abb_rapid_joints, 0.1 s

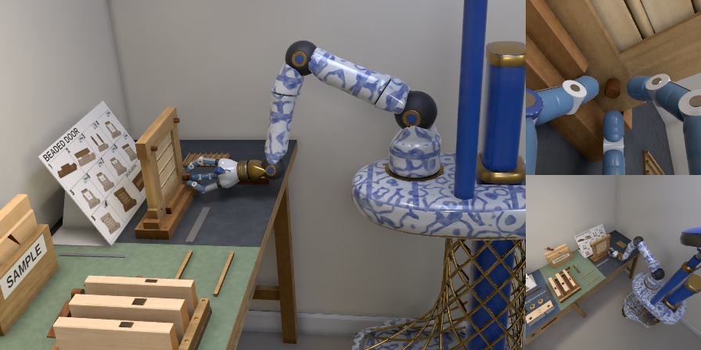R joints 13 60 15 112 -2 -73 47, 706 0 62, 99 -1 -13, 5 -86 50, 26, tips 0 -22 147, 18 10 147, -18 10 146. Torso joints 563. Base. Camera 122 1714 908, 19 -88 -43, -98 -17 -8
MoveAbsJ [12.5,59.8,14.8,111.8,-2.5,-72.5,47.4], vmax, fine, tool0;
g_MoveTo 26.2;
Set_thumb [0.0,-21.9,146.8];
Set_index [18.2,10.4,146.9];
Set_middle [-17.6,10.3,146.3];
Set_torso [562.6];
Set_base [0.0,0.0,0.0];

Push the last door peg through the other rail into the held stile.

MoveAbsJ [14.1,50.6,15.3,118.9,0.6,-60.1,47.0], vmax, fine, tool0;
g_MoveTo 25.6;
Set_thumb [0.0,-20.9,146.8];
Set_index [18.2,10.7,146.0];
Set_middle [-17.8,10.6,146.0];
Set_base [-0.1,0.0,0.0];
